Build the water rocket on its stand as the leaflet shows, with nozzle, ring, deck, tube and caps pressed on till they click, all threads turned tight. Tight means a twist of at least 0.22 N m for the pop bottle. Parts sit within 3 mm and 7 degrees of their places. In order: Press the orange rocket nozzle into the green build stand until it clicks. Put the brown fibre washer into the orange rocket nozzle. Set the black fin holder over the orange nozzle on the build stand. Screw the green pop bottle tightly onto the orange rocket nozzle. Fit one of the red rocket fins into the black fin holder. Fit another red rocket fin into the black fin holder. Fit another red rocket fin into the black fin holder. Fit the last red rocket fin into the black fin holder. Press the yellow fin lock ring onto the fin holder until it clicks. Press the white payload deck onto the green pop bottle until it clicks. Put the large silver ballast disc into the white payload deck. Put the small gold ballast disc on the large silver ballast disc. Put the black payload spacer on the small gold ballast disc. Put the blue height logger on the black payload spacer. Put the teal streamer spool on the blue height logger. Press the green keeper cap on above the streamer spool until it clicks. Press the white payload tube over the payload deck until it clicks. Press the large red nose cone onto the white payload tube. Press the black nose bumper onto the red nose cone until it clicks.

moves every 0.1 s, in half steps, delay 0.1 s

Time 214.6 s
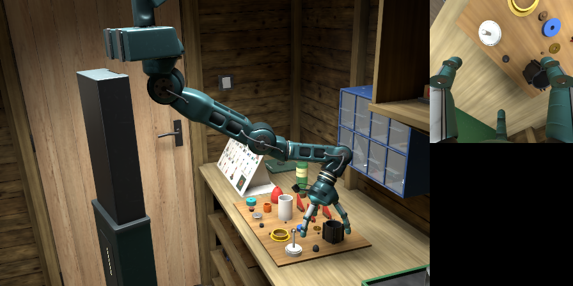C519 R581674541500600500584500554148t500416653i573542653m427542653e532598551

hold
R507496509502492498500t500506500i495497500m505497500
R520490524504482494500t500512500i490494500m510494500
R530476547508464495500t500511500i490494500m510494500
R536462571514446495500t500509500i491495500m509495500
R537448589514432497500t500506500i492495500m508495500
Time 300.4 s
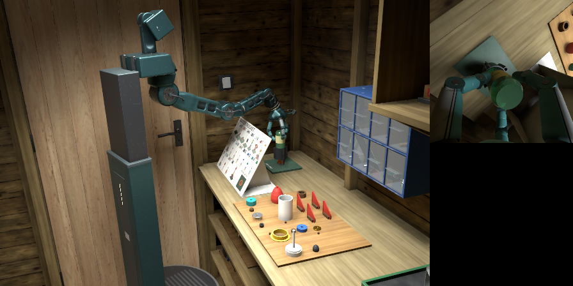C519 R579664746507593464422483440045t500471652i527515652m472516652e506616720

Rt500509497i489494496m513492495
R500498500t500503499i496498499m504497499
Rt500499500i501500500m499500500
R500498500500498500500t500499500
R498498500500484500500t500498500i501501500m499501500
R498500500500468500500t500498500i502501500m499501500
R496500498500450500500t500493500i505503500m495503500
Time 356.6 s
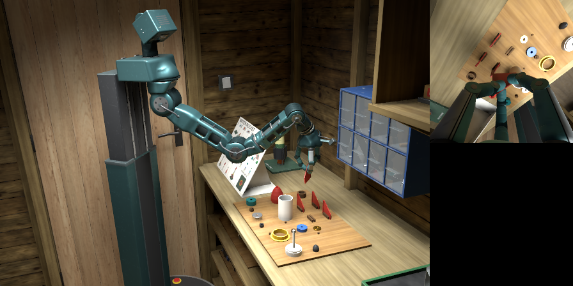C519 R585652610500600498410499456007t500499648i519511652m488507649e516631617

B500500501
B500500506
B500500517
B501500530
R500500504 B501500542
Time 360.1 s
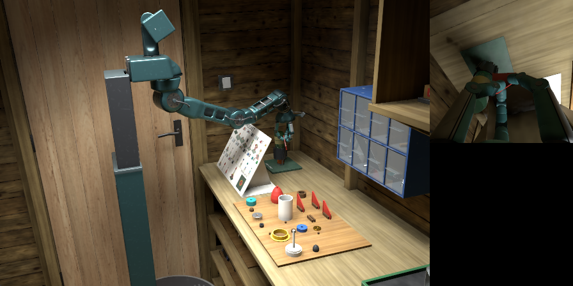C519 R583661733502600501446502416007t500500647i519511652m488507649e516618686

R500500500498498500500
R498500502496490502500
R498500506492480503500
R497502508486470503500
R497502512484464505500
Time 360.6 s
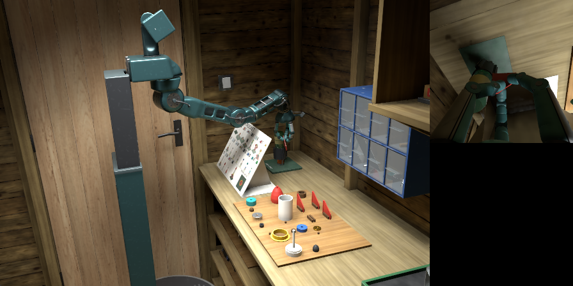C519 R583661733501600498453498412007t500500647i519511652m488507649e517614687

R495502510486470505500
R494500504490480501500e515414517
R494504500e507448509
R498506498e506478504
R498514496e504498502
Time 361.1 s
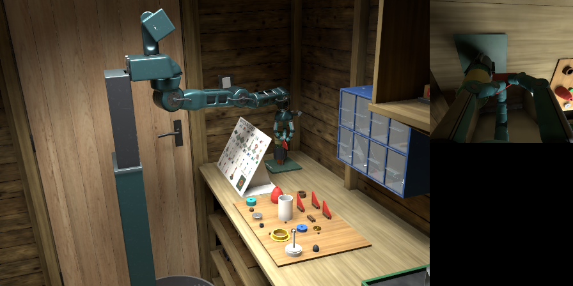C519 R582661735501599487474487404007t500500647i519511652m488507649e521593691

R498518498e502508500
R498514500
hold
hold
hold
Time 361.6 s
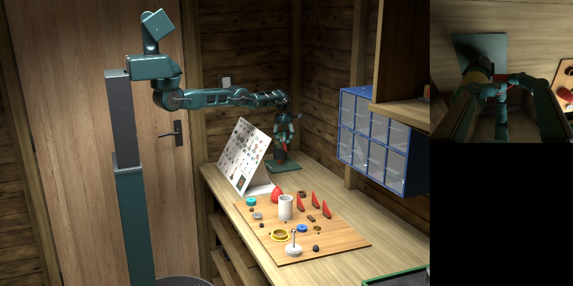C519 R582664734501599487474488404009t500502646i519511652m487507650e521593691

R500488500
R502478502e500512502
R502480502500500500500e496528500
R498494500e498516500
hold
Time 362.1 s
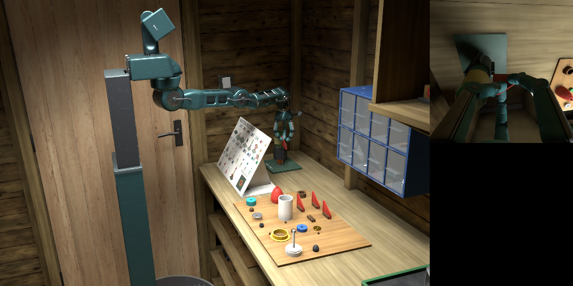C519 R582661735500599487474487404009t500502646i519511652m487507650e521595691

hold
R498500504500490494500
R494502506501484490500
R494508504501488492500
R498508502
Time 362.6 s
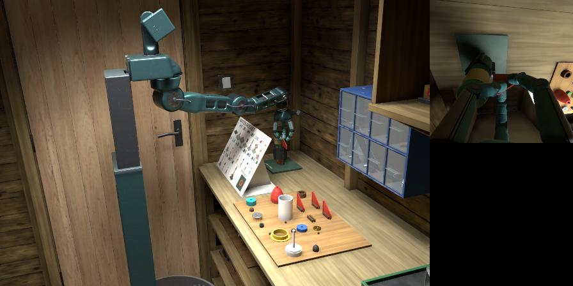C519 R581661735505599487479489403009t500502646i519511652m487507650e519604691

R498512500
R500516500
R500514500
hold
hold
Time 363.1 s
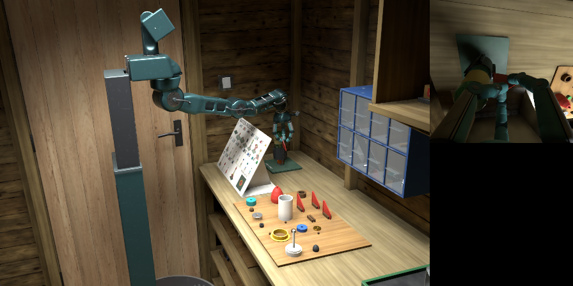C519 R581663735507599488481490402012t500506643i519511652m486508650e518606690

hold
R498498494
R499490488
R503486482
R508486475
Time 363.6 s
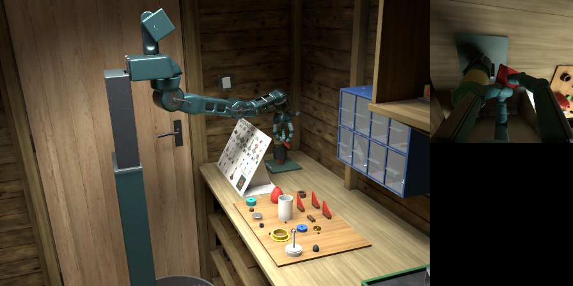C519 R581662734507599488481489402015t500513637i519511652m488507650e518608690

R511490465
R511492459
R511496459
R511496463m509495494
R506498478t500496504
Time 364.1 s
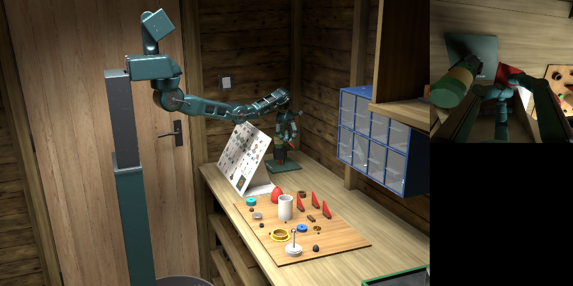C519 R584660725507599488481489402014t500514636i519511652m491505648e519612685

hold
hold
hold
Rm509496494
Rt500481515m500500499
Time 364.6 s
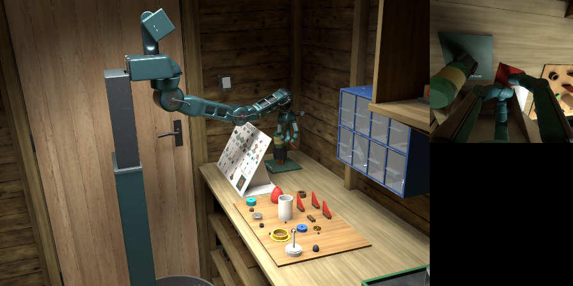C519 R585660722507599488481489402014t500514636i519511652m491505649e520613683

Rt500480515m500500499
Rt500480514m501500500
Rt500490504
Rt500499499
Rt500504497
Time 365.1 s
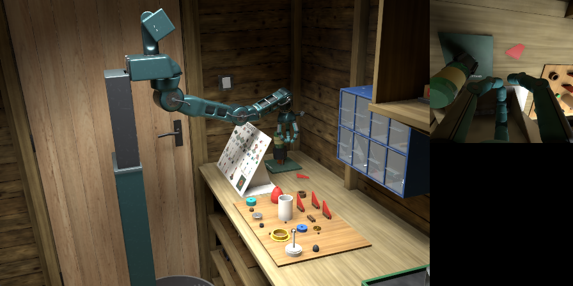C519 R585660722507599488481489402010t500494652i519511652m490506649e520613683

hold
Rt500503499
Rt500503499
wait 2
R500488500
R500478500
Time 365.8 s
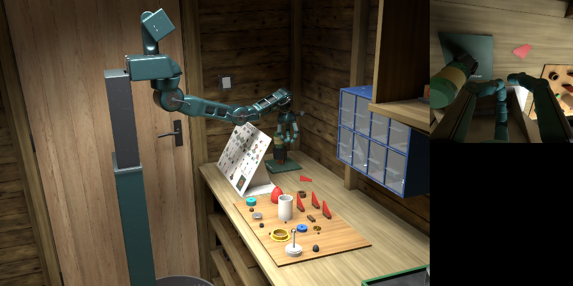C519 R585660722507599488481489402008t500497650i519511652m489506650e520613683

R500476500
R498480498
R500488500
R500496500
hold
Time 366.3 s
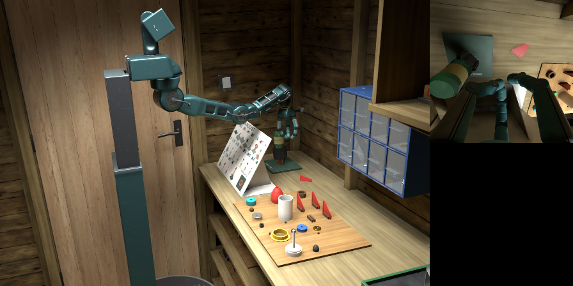C519 R585655722507599488481489402008t500497650i519511652m489506650e520611683

R500500500
hold
Rt500490504i508505503m492504503
Rt500468510i525515506m475514509
Rt500437507i543525503m451528506
Rt500436499i544525497m455526501
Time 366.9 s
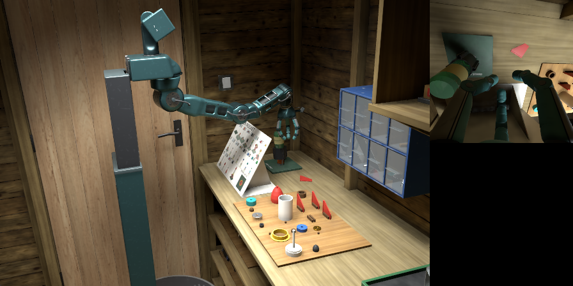C519 R585655722507599488481489402046t500475658i534520657m474515657e520611683

Rt500460496i531518494m464521495
Rt500478494m479512494
Rt500489497
Rt500492497
hold
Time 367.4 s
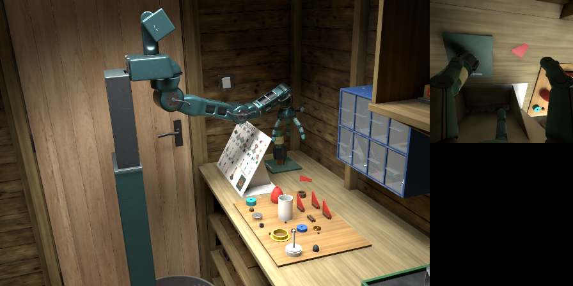C519 R585655722507599488481489402148t500416653i573542653m428541653e520611683

hold
hold
Rt500501500
hold
Rt500502500
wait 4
R500480500t500505500i496498500m504498500
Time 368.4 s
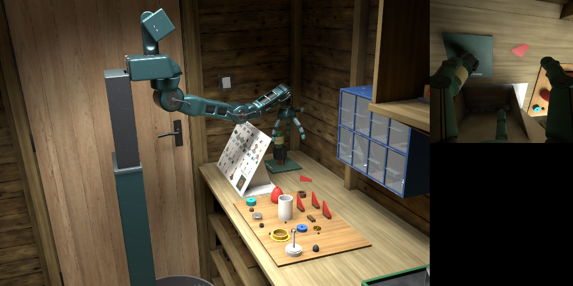C519 R585655722507599488481489402148t500416652i573542653m428542652e520611683

R500456502t500506500m505497500
R498430504500498500500t500505500i496498500
R493418507t500503500i496498500m504498500
R487424513500496500500t500503500i496498500m504498500
R476446518500494500500i496498500m504498500
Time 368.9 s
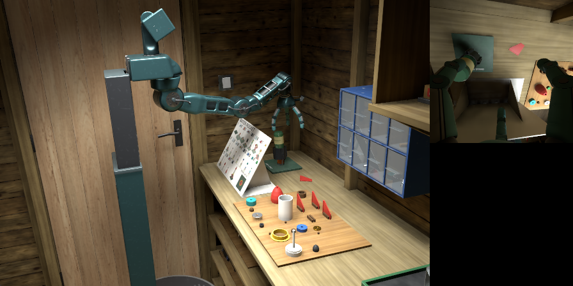C519 R584639724507599488482489402137t500423652i567538653m434538653e522604685

R464466529500492500500t500503500i497498500m504498500
R448480542500490502500t500503500i497498500m504498500
R428484552500484502500t500503500i497498500m504498500
R411480559500480500500t500503500i497498500m504498500
R407482553500482500500t500503500i497498500m504498500
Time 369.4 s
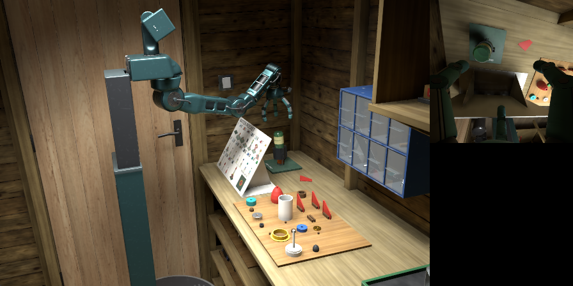C519 R570631734508599489494489401125t500428652i561535653m440535653e518605691

R412484541500484500500t500503500i497498500m504498500
R433488529500488502500t500503500i497498500m504498500
R457494517498492502500t500503500i496498500m504498500
R479496506t500504500i496498500m504497500
R494500502500498502500t500504500i496498500m504497500
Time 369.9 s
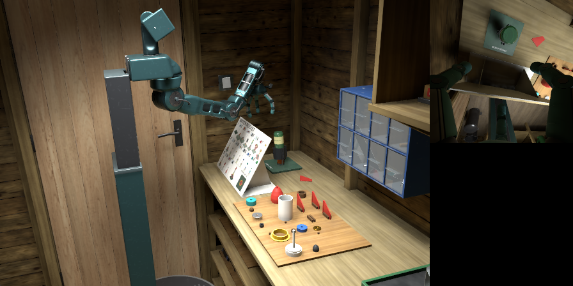C519 R551627743510599489505489401113t500433652i557533653m446531652e509612699

R500500500t500504500i496498500m504497500
Rt500503500i496498500m504497500
Rt500503500i496498500m504497500
Rt500504500i496498500m504497500
Rt500504500i496498500m504497500
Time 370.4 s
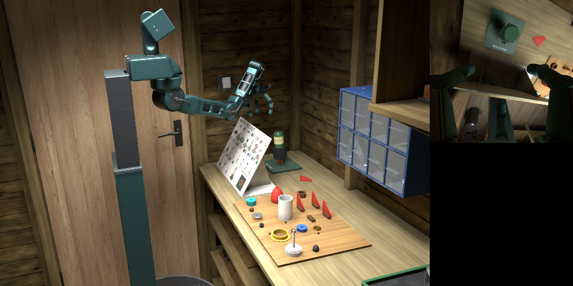C519 R551627743509599490506489401100t500439652i551529653m452528652e509612699

Rt500504500i496498500m504497500 B498500496
Rt500504500i496498500m504497500 B491500485
Rt500504500i496498500m504497500 B482500470
R496496496t500504500i496498500m504497500 B474501455
R494494494t500505500i496498500m504498500 B467502443
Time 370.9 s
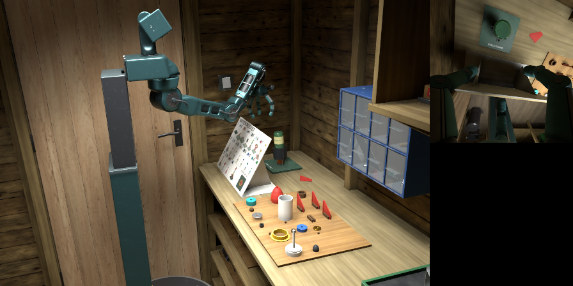C519 R552628735508599489500489401087t500445652i545526653m458524652e508612695

Rt500505500i496498500m504498500 B462502435
Rt500505500i496498500m504498500 B459503432
R500500500t500505500i496497500m504498500 B457503428
Rt500505500i496497500m504498500 B457503429
Rt500505500i496497500m504497500 B460503433
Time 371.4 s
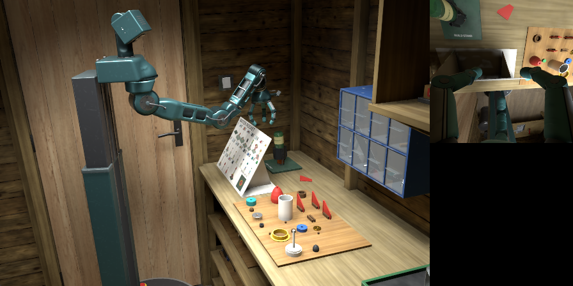C519 R550627696505599487475489404073t500453652i540523653m464521652e498611670

Rt500505500i495497500m504497500 B464502440
R502502502t500505500i495497500m504497500 B470502451
Rt500505500i495497500m504497500 B477501462
Rt500505500i495497500m504497500 B485501476
R504502504t500505500i495497500m504497500 B494501490
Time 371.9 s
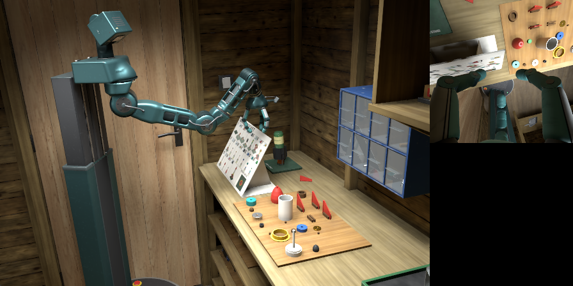C519 R541627669503599487457489411058t500461652i533519653m470517652e485612652

R504502504t500505500i495497500m504497500 B506501498
Rt500505500i495497500m504497500 B520501500
Rt500505500i495497500m504497500 B534501498
Rt500505500i495497500m504497500 B546500496
Rt500505500i495497500m504497500 B554500495
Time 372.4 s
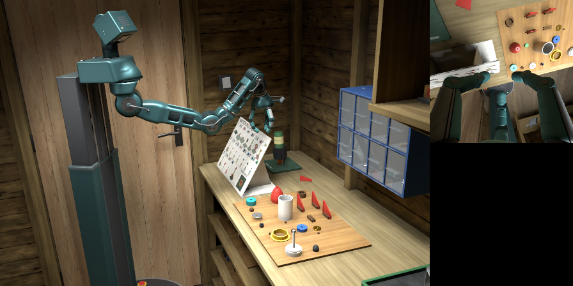C519 R550627667503599486456489411042t500469652i525515653m476514652e491612649

R506504496500500500500t500505500i495497500m504497500 B558500496
Rt500505500i495497500m504497500 B558500497
Rt500505500i495497500m504497500 B553500497
Rt500505500i495497500m505497500 B544500497
R494496502t500505500i495497500m505497500 B533500498
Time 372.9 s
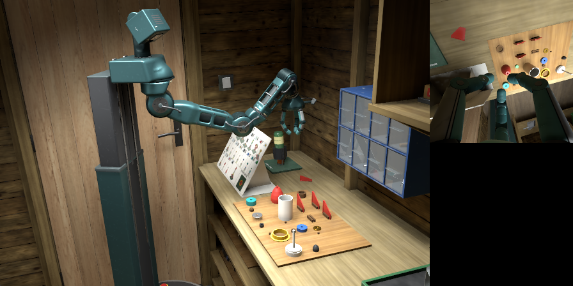C519 R582628657503599486455489411026t500477652i518510653m482510653e520612641

Rt500505500i495497500m505497500 B519500498
Rt500505500i495497500m505497500
Rt500505500i495497500m505497500
Rt500505500i494497499m505497499
Rt500505500i494497499m505497499
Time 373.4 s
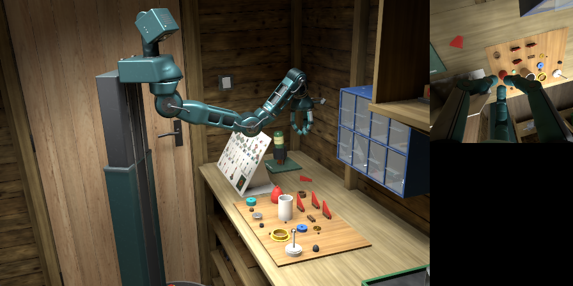C519 R588627654503599486454489412010t500485652i511506653m490506653e530612638

Rt500505500i495497500m505497500
Rt500505500i496497500
Rt500505500m504498500
Rt500505500
Rt500503498i494497497m505497497
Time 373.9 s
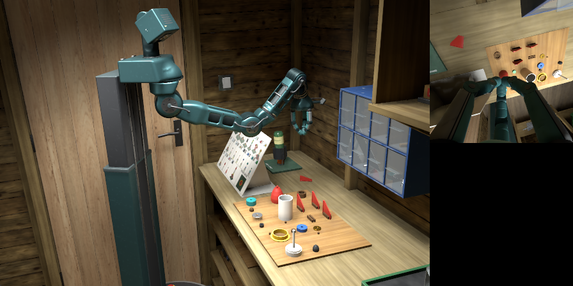C519 R588627655503599486455489412000t500491653i507504654m493504654e530612638

Rt500505498i492495496m508496496
R502502500
R502510500t500505498e500510500
R500522500e500524500
R498534500e500536500
